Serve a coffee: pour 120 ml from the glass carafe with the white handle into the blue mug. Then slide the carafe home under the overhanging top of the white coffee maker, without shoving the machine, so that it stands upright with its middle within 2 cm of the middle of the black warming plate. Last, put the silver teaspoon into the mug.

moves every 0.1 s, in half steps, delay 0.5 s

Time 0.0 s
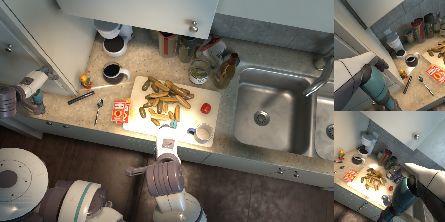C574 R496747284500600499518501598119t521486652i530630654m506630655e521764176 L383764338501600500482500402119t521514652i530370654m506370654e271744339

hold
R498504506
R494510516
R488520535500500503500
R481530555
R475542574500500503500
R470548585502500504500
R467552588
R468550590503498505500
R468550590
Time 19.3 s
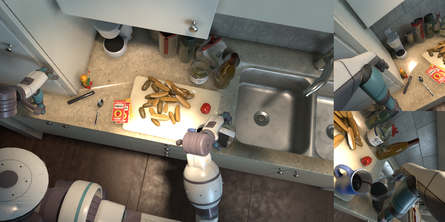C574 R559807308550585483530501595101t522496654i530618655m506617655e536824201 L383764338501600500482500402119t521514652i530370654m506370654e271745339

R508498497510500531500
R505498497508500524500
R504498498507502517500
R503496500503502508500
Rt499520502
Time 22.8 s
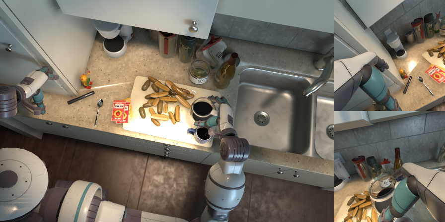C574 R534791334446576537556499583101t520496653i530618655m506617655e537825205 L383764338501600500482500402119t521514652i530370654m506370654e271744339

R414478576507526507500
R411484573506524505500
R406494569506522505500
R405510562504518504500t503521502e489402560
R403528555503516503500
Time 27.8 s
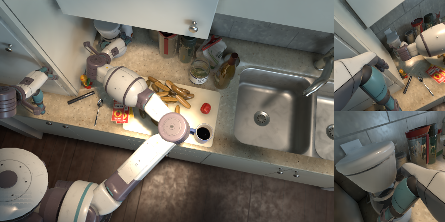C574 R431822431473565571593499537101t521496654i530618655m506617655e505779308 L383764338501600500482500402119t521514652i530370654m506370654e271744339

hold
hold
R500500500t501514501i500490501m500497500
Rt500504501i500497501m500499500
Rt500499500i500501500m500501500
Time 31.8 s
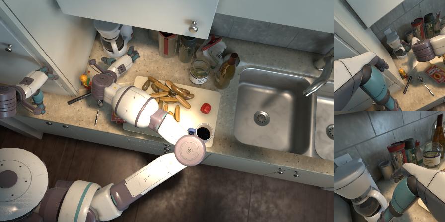C574 R441811404472565571593500537119t521486652i530630654m506630655e521776287 L383764338501600500482500402119t521514652i530370654m506370654e271744339

hold
hold
hold
hold
hold
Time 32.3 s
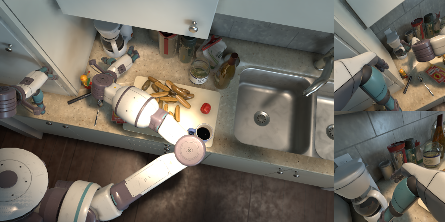C574 R441812404472565571593500537119t521486652i530630654m506630655e521776287 L383764338501600500482500402119t521514652i530370654m506370654e271744339

hold
hold
hold
hold
hold
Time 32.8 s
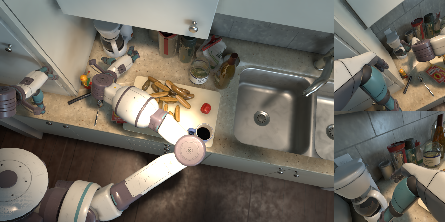C574 R441812404472565571593500537119t521486652i530630654m506630655e521776287 L383764338501600500482500402119t521514652i530370654m506370654e271744339

hold
hold
hold
hold
hold
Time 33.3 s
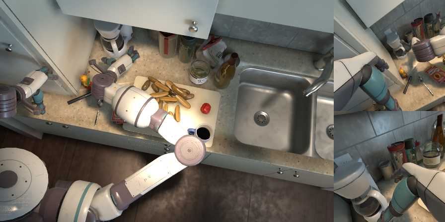C574 R441812404472565571593500537119t521486652i530630654m506630655e521776287 L383764338501600500482500402119t521514652i530370654m506370654e271744339

hold
hold
hold
hold
hold
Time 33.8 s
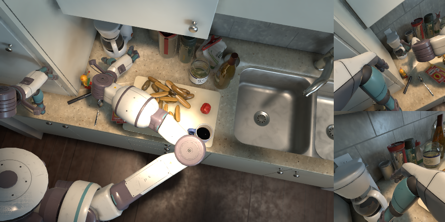C574 R441812404472565571593500537119t521486652i530630654m506630655e521776287 L383764338501600500482500402119t521514652i530370654m506370654e271744339

hold
hold
hold
hold
hold
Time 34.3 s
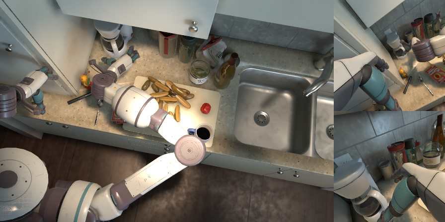C574 R441812404472565571593500537119t521486652i530630654m506630655e521776287 L383764338501600500482500402119t521514652i530370654m506370654e271744339

hold
hold
hold
hold
hold
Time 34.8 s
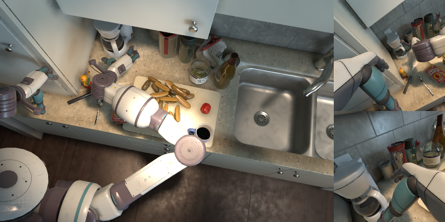C574 R441812404472565571593500537119t521486652i530630654m506630655e521776287 L383764338501600500482500402119t521514652i530370654m506370654e271744339

hold
hold
hold
hold
hold
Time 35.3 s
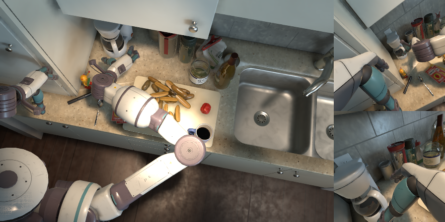C574 R441812404472565571593500537119t521486652i530630654m506630655e521776287 L383764338501600500482500402119t521514652i530370654m506370654e271744339

hold
hold
hold
hold
Ri499500500m500495500
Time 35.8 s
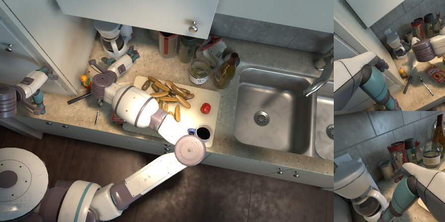C574 R441812404472565571593500537119t521486652i530630654m506630655e521776287 L383764338501600500482500402119t521514652i530370654m506370654e271744339

Ri496500500m500471496
Ri493500499m501438474
Ri493500499m502436452
Rm503458448
Rm502483468
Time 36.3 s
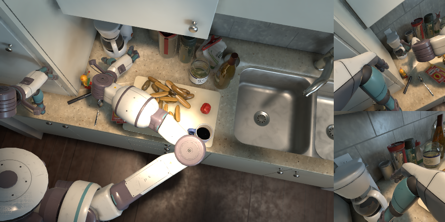C574 R441812404472565571593500537119t521486652i530630654m506630655e521776287 L383764338501600500482500402119t521514652i530370654m506370654e271744339

Rm501495488
Rm500498493
hold
hold
R500498494499498499500t500507501i499491502
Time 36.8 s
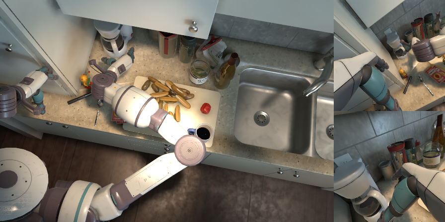C574 R441812404472565571593500537087t521486652i522630653m508558604e521776287 L383764338501600500482500402119t521514652i530370654m506370654e271744339

R499496489494492498500t500510501i499487502
R500492479490484494500t500512501i500485502
R500490470485476492500t500511500i500488500
R499486465482470490500t500511500i500489500
R499484462481466488500t500511500i500490498
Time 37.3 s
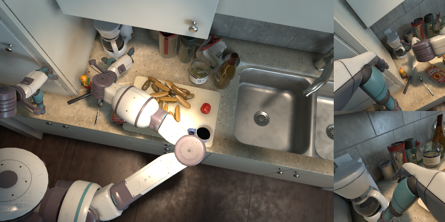C574 R441812404472565570593499537085t521486652i522629653m508555594e521775286 L383764338501600500482500402119t521514652i530370654m506370654e271744339

R499484462479466487500t500510499i500490492e517494459
R498486460481466486500t501511494i502490487e515498465
R496486462482466484500t502512485i503490483
R496486462482466484500t503511482i503491488
R496486462485466484500t502507486i502491494
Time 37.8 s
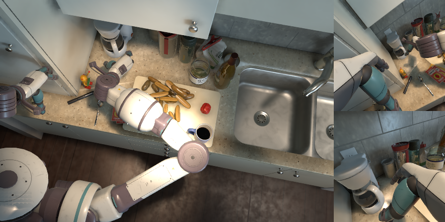C574 R440810397465575556584499554057t521504653i521608654m508555593e525773277 L383764338501600500482500402119t521514652i530370654m506370654e271744339

R495486461486466482500t500507493i501490499
R495488461488466481500t500509498i501493500
R494486462488466481500t500509500i501495500
R491490462488466481500t500507500i501496500e502496491
R488494462490464481500t500501500i500497500e504502493
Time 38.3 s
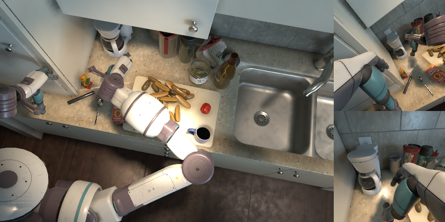C574 R440807386463587532564499577030t524522637i525591636m508555593e528771269 L383764338501600500482500402119t521514652i530370654m506370654e271744339

R485502465493464483500t500500499
R481506467495462488500t500501500
R477510469497460492500t500504500
R474514472498460493500t500501500i500498499m500500499
R473516473500460494500t500502499i501496499m500500497
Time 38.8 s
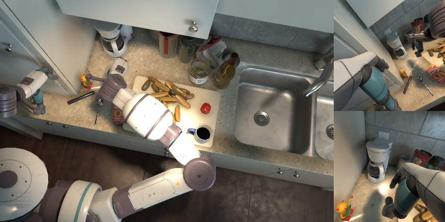C574 R438804375472595512538499593014t524534634i526581635m508554593e528769266 L383764338501600500482500402119t521514652i530370654m506370654e271744339

R473518473500460494500t500501500i500499500m500500499e508520497
R474518472500460494500t500502500i500499500
R474518472500460494500i500502500m500500502
R473514473501460496500i500502500
R471516472501460496500
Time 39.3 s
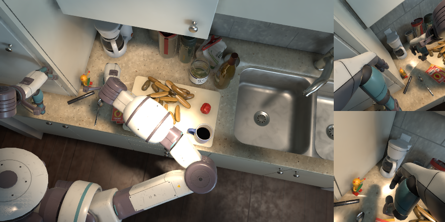C574 R433807366480598501504500600011t524535633i526579635m508554593e530771264 L383764338501600500482500402119t521514652i530370654m506370654e271744339

R471518472501460496500
R473518473501460496500e502516510
R474518472502460494500e501516511
R473518470504460496500e499512510
R473518470503460497500e498510511
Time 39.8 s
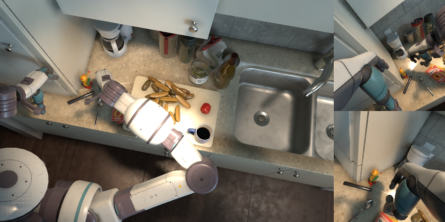C574 R426811359487599496468499595009t524537633i526579635m508554593e530774264 L383764338501600500482500402119t521514652i530370654m506370654e271744339

R473516470503460497500e498512514
R473518470504460496500e498516517
R473518470504460496500
R474520472503460497500
R476522473504460498500
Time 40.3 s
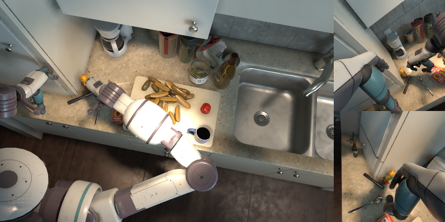C574 R419815351493600495436500577009t524537633i526580635m508554593e530777267 L383764338501600500482500402119t521514652i530370654m506370654e271744339

R477530474504462498500
R482538478504462498500
R489546488501468499500
R494548495500474500500e500532518
R499540499500482500500
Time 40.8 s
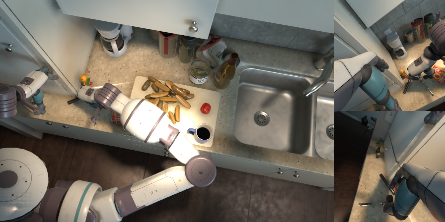C574 R412820344499600498413500549009t524537633i526580635m508554593e529780271 L383764338501600500482500402119t521514652i530370654m506370654e271744339

R500528500500488500500
R500514500
hold
hold
hold
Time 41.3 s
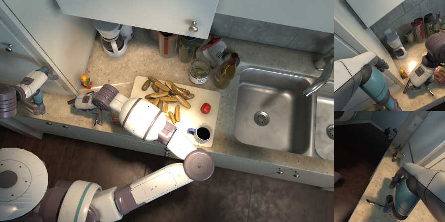C574 R409831340500600500402500522009t524537633i526580635m508554593e529786276 L383764338501600500482500402119t521514652i530370654m506370654e271744339

R504510493
R508520485
R511532475
R514540472499500501500
R513544474
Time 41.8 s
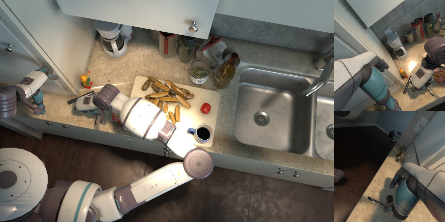C574 R409833340500600500402500519009t524537633i526580635m508554593e529787276 L383764338501600500482500402119t521514652i530370654m506370654e271744339

R507542483
R502532491
R500520497
hold
hold
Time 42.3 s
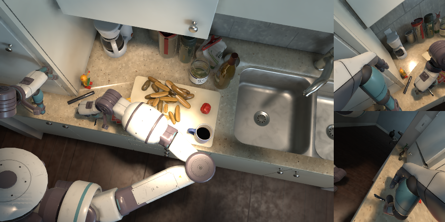C574 R411840335500600500402500519009t524537633i526580635m508554593e532790270 L383764338501600500482500402119t521514652i530370654m506370654e271744339

R501500501
hold
R500502500
R500504500
R500508500e501508501
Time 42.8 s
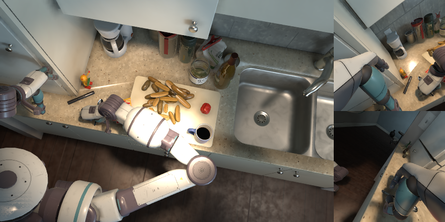C574 R412846333500600500402500519009t524537633i526580635m508554593e532792269 L383764338501600500482500402119t521514652i530370654m506370654e271744339

R500510500e499510501
R500510500e501506501
R500506500e500502500 Le501500499
R500510497
R500500500t500499500 L500498500
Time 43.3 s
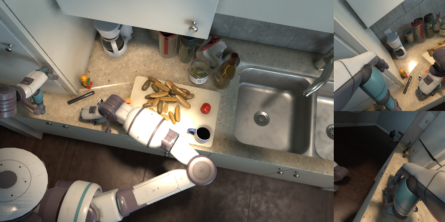C574 R412847333500600500402500519009t524537633i526580635m508554593e532792269 L383764338501600500482500402119t521514652i530370654m506370654e271744339

hold
Ri499500501
hold
hold
hold
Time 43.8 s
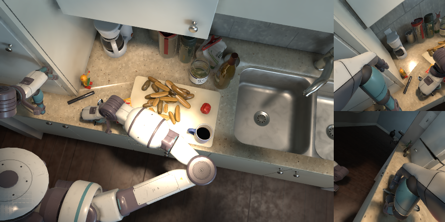C574 R412849333500600500402500519009t524537633i526579634m508554593e532793269 L383764338501600500482500402119t521514652i530370654m506370654e271745339

Rt500502500i500498500
Rt500505500i500495500
hold
Ri501495500
Rt500502500i500496500
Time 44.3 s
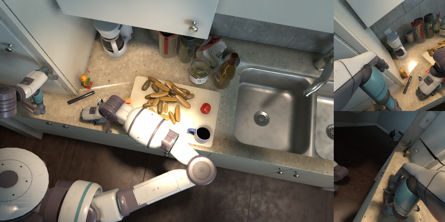C574 R412848333499600500402500519010t524537633i526579635m508554593e532793269 L383764338501600500482500402119t521514652i530370654m506370654e271745339

Rt500502500i500496500
Rt500503500i500496500
Rt500503500i500496500
Rt500504500i500496500
Rt500504500i500496501
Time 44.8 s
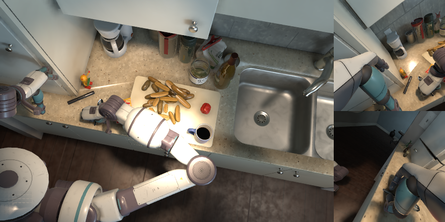C574 R412848333500600500402500519002t524541633i527574635m508554593e532793270 L383764338501600500482500402119t521514652i530370654m506370654e271745339

Rt500504500i500496501
Rt500499500i500501500
Rt500501498i500498498m500500498
Rt501502498i501498498m500499496
R500502500t501503499i501497499
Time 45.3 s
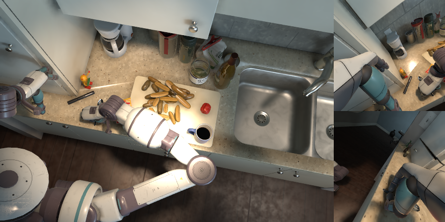C574 R412849333500600499402500519000t524545633i527568635m508554593e532793270 L383764338501600500482500402119t521514652i530370654m506370654e271745339

Rm500500496
Rt500503499i500497499m500500496
Rm500500496
Rm500500496
hold
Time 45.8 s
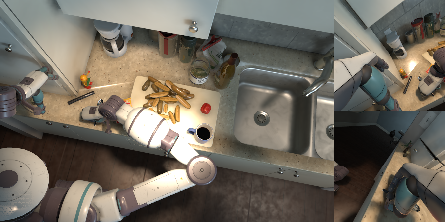C574 R412849333500600499402500519000t524546633i528568635m508554591e532793270 L383764338501600500482500402119t521514652i530370654m506370654e271745339

Rm500500496
R500500500
R500494500m500501498
R500482500
R500464500
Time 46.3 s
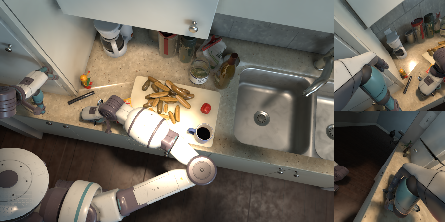C574 R412848333500600500402500519000t524546633i528567635m508554585e532793270 L383764338501600500482500402119t521514652i530370654m506370654e271745339

R501446501 L500500500
R508428499497504500500
R523418499493510502500e503476479
R544418496486520504500e510486461
R562430494482528505500e518500444
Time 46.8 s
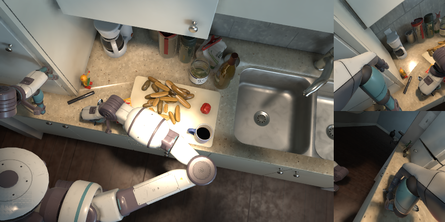C574 R412846333499600500402500519000t524546633i527567635m508555581e532792269 L383764338501600500482500402119t521514652i530370654m506370654e271745339

R573440493478532507500
R576454493476532508500
R576454495478532510500
R576458493479534511500
R575456491479534511500
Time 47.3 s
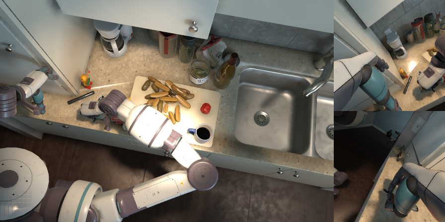C574 R418827333497600494404499528000t524546633i527567635m508555581e534787261 L383764338501600500482500402119t521514652i530370654m506370654e271745339

R576456490481532512500
R576456493482532514500
R577458491481534515500
R577460491483534517500
R579460490485532516500
